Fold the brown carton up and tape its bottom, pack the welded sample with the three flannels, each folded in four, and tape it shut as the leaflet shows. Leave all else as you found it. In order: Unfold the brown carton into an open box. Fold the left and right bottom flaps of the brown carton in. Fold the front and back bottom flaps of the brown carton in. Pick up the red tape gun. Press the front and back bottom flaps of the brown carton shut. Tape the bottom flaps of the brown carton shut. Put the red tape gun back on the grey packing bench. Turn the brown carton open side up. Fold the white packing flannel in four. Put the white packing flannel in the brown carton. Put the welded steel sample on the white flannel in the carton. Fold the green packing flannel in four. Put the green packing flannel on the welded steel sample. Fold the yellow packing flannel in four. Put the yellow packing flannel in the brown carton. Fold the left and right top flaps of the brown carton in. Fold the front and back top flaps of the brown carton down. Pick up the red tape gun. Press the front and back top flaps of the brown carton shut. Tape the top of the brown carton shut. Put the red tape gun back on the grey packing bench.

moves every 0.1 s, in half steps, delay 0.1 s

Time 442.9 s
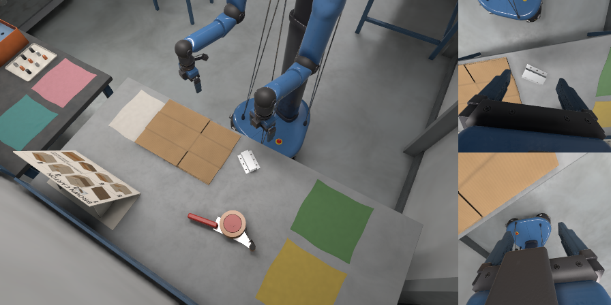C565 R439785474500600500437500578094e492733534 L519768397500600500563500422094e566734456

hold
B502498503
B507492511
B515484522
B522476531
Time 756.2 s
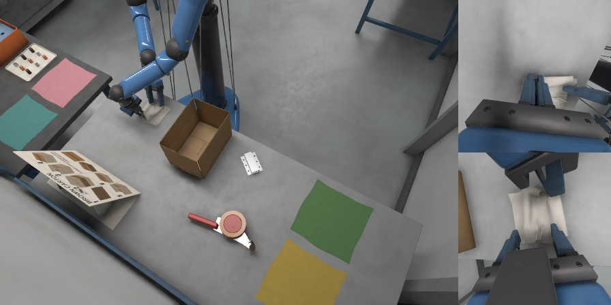C565 R390806461499585448416527546065e373734567 L368809451505597522552479583008e432726474

R517500492 L515496491
R518500490 L518498490
R518500490 L518500490
R518498490 L518500490
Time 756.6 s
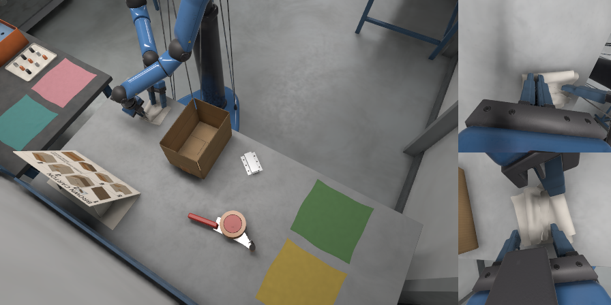C565 R393806459499585448416527546065e372735564 L371808449505597522552479583008e435727474

R515496491 L518500490
R517494492 L518498490
R518494490 L518496490
R516494489 L518496490
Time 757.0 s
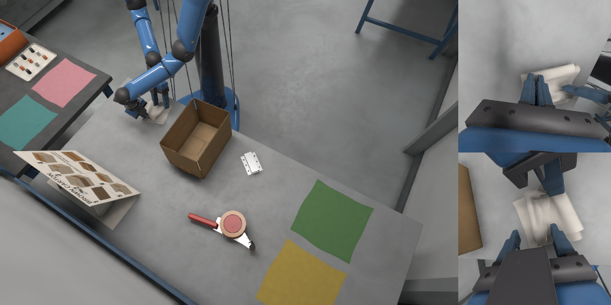C565 R397805457499585448416527546065e373735562 L376808447505597522552479583008e438728474

R518494490 L516496489
R518494490 L518496490
R515494491 L518498490
R518494490 L518498490
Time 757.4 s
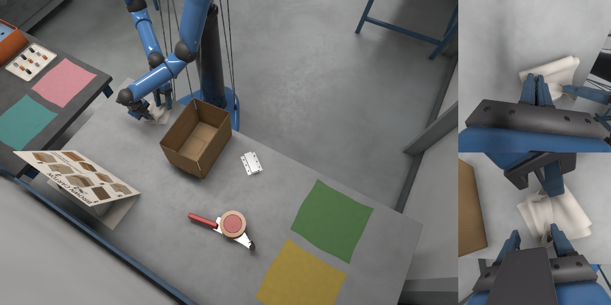C565 R401804455499585448416527546065e373736558 L380807444505597522552479583008e441730475

R518496490 L518498490
R518498490 L519498488
R518500490 L519498488
R518498490 L518498490
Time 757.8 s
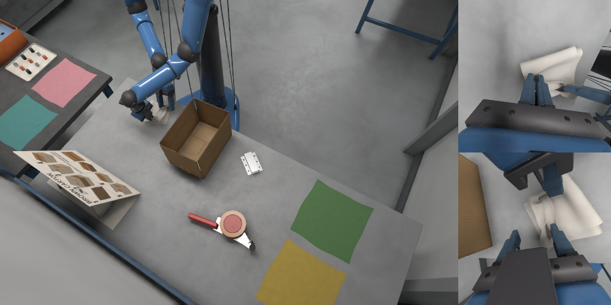C565 R405803452499585448416527546065e374736555 L384807442505597522552479583008e443730475

R515498491 L515500491
R513500494 L514500492
R510500495 L510498495
R508498495 L507498497
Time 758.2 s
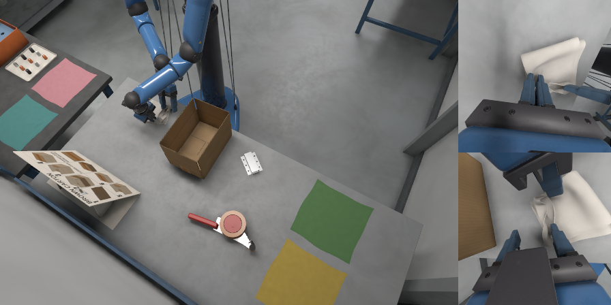C565 R408803451499585448416527546065e375736552 L387807440505597522552479583008e446731475

L504500498
R500500500
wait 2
R502500501 L503498499
R504500500499500497500 L506498499
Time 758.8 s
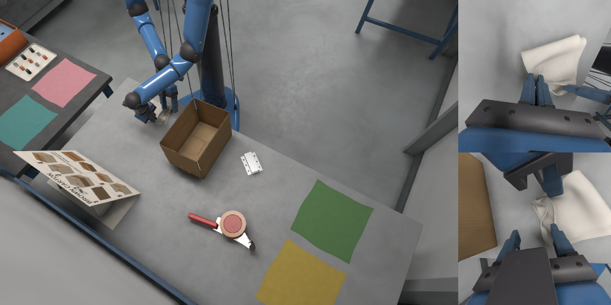C565 R409803450499585448416527546065e376736551 L388807440505597522552479583008e446731475

R506498499496500495500 L510498499
R508498498495500492500 L513498498
R511498497495500492500 L517496499
R511498497495500492500 L518496497
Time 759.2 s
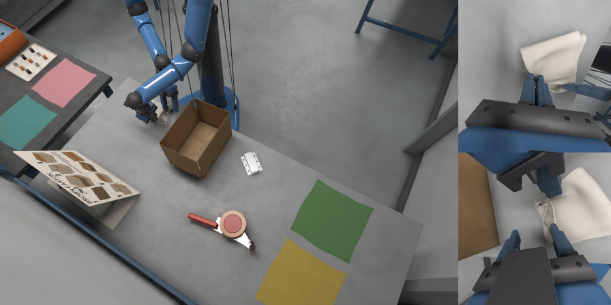C565 R410803450502584446417531546065e375736552 L390806439505597522552479583008e447732476

R511498497495500492500 L518498497
R511498497495500492500 L519498495
R511498497497500493500 L519498495
R511498497497500493500 L517500496
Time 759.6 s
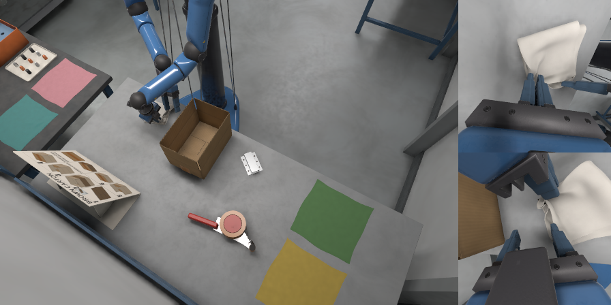C565 R412803449506582443419537545065e375736553 L394806438505597522552479583008e450733477

R511498497497500493500 L517500496
R508498498497500493500 L515500495
R506498499 L511500497
R504498500 L507500500
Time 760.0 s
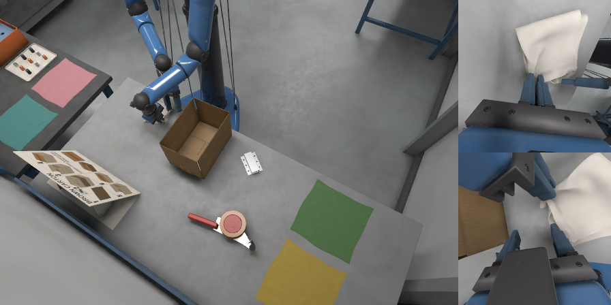C565 R415802449511580441421543544065e375736553 L398806437505597522552479583008e452733478

R503498499498500499500
hold
hold
hold
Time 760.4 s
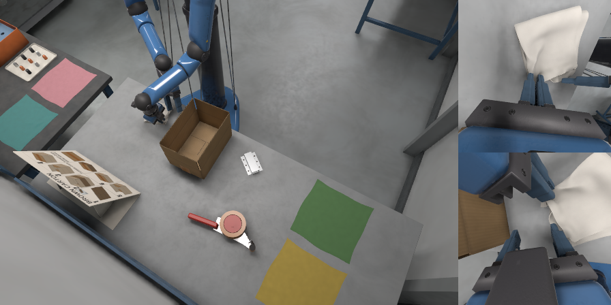C565 R415802448511580440421544543065e375736553 L399806437505597522552479583008e453733478

R499492506 L499486497496500502503
R495482511502500501494 L500470493493502503508
R489474517502498501500 L499454490491504504500
R483470520504496500491 L498442485485506505514
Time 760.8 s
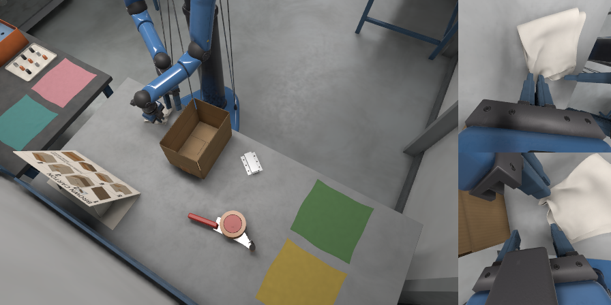C565 R415800450511580441421543544065e374736555 L399802436504598519552482583009e454734479

R467482522510492504500 L498430480480506509500
R456496525515488507497 L501422475478508510506
R453502523517486506500 L505428470473508509500
R453504523517484506497 L507434466470508510506
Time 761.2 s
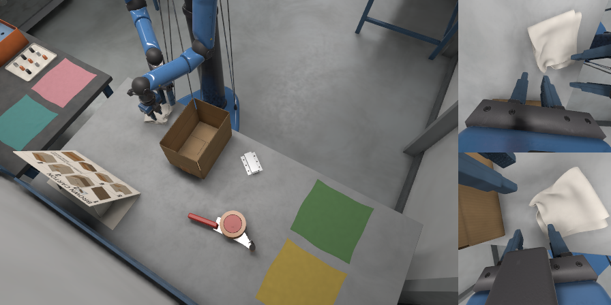C565 R407796455513585449417537541053e373735560 L398785431497600502558500582029e458735483

R455504519516484505500 L509438466472510511500
R458502514516484505500 L509438466472510511506
R461504506517484506500 L509438466469508512500
R463508498517486506500 L509438466469508512506
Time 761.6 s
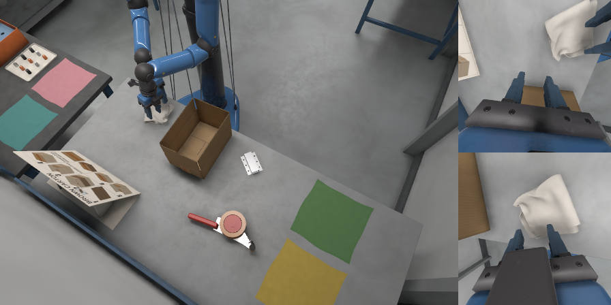C565 R397797459515591462411529534050e375735561 L400771424488597481562522575041e462736487

R465508495517486506500 L509438466472508511500
R468506492516486508497 L514440466472508511505
R469508490518484509500 L522442464469510512500
R468508492517484506500 L533446462469510512504
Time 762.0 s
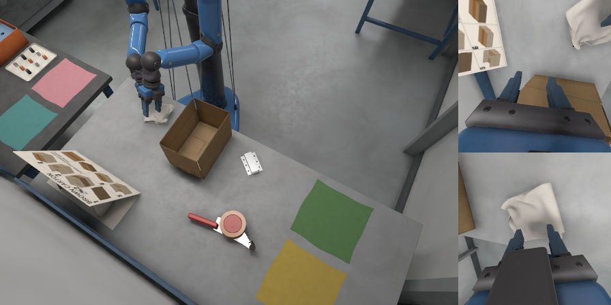C565 R389799458514596476406521526050e377736553 L403757416478589461564544563052e467736491

R468506492517486506500 L546450460472508511500
R468508492517486506500 L554456458472508511503
R474514493513488506500 L553462460472508511500
R483522494510492504500 L547466466476506509500
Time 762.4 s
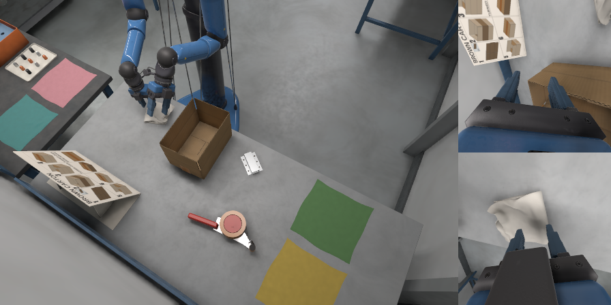C565 R382801456512599490403514518047e377736542 L414747407467576445563562547059e473736499

R490524496505496503500 L536474475482504506500
R496520500 L524484484488502504500
R499510502 L511492493
L504496498497500501500
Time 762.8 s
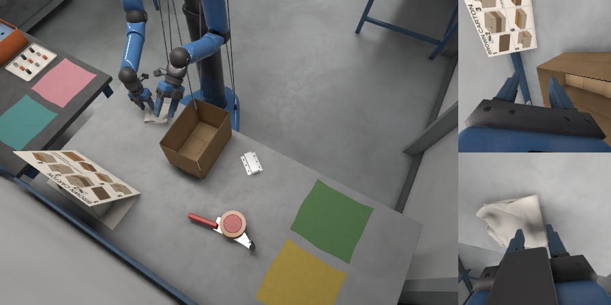C565 R380806455511599494402512515047e376735538 L421742402462568437562569537059e474735504

R500500500
hold
R500502500
R500508500
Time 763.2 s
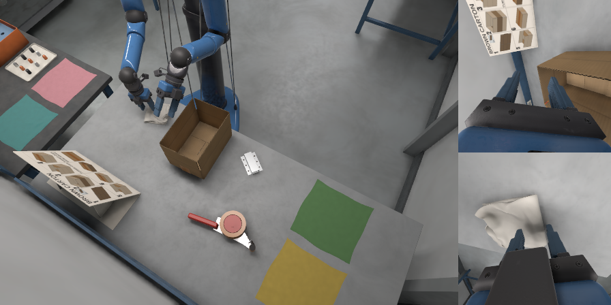C565 R380806455511599494402511515047e376735538 L421741402462567436562570537059e475735505

R500518500
R500522500
R500520500
R502512501
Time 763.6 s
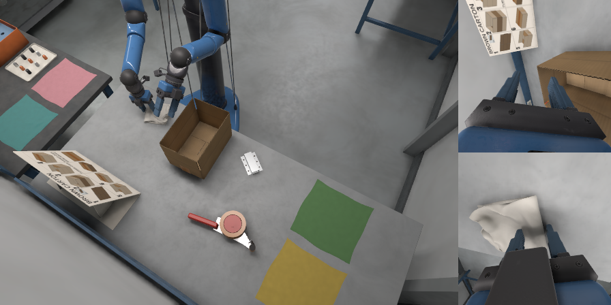C565 R380809455511599494402511515047e376735537 L421741402462567436562570537059e475735505

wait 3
R499500502
hold
R500502500
hold
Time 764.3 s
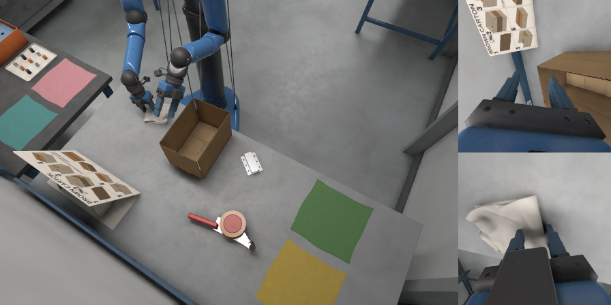C565 R380811455511599493402511515047e376735537 L421741402462567436562570537059e475735505

R503502499501500498493
R504500500499500497500
R506500499499500497487
R506500499499500497500
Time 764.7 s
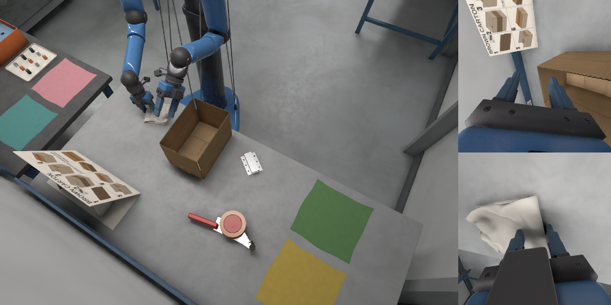C565 R381811455511599494402512515047e376735537 L421741402462567436562570537059e475735505

R508498498499500497490
R508500498499500497490
R507502500498500496496
R507502500499500494500
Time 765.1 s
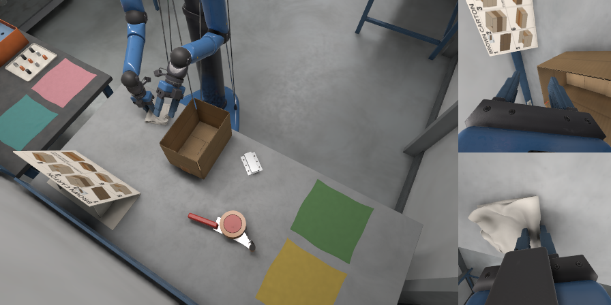C565 R382812455514599493402514515024e376735537 L421741402462567436562570537059e475735505

R507502500499500494493
R508504498500500493500
R506502499499500494493
R506502499499500497493
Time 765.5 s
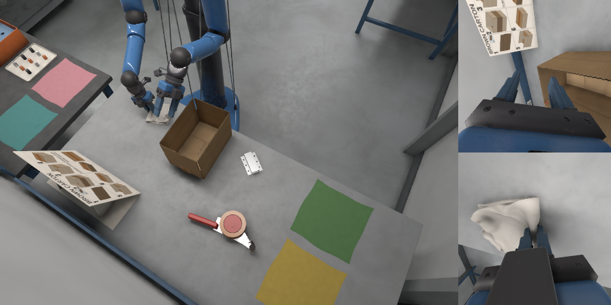C565 R383812455517598492403518515015e376735537 L421741402462567436562570537059e474735505

R504502500501500498494
R503504499501500498494
R503502499498500499494 L500500500
hold
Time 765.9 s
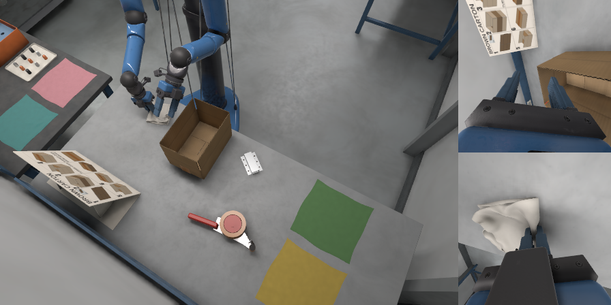C565 R384812455518598493403519515011e376735537 L421741402462567436562570537059e475735505

R503504499500500500495
R502504501500500500495
R500502500500500500495
hold
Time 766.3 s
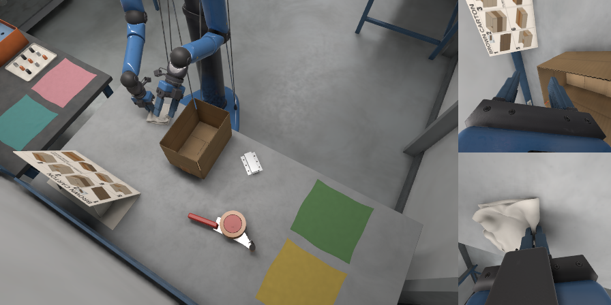C565 R384812455519598492403520515009e376735537 L421742402462567436562570537059e475735505

hold
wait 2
R502496501
R504490500501500503500
R507480500500500504500
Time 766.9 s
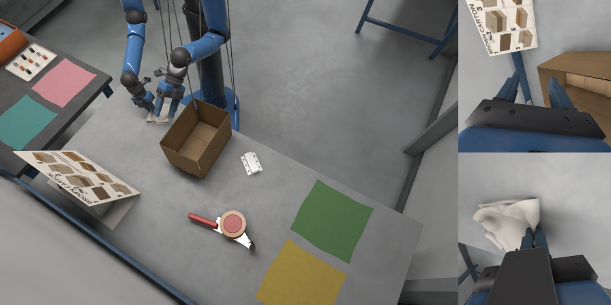C565 R384812455519598492403520515009e376735537 L421742402462567436562570537059e475735505

R508472498500502504500
R511466497499502506500
R515462498496502507500
R515460498496506507500
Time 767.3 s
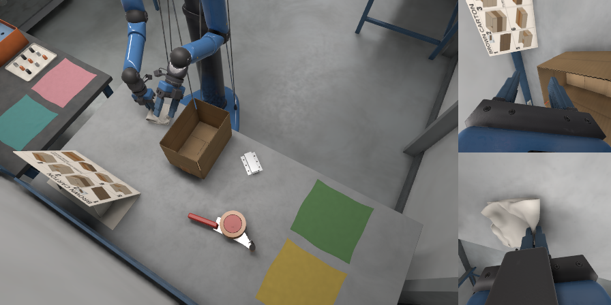C565 R386807454515598491403516516008e377736539 L421742402462567436562570537059e475735505

R518462497496506507500
R518462497497506508500
R517462496497508508500
R513460494495508508500
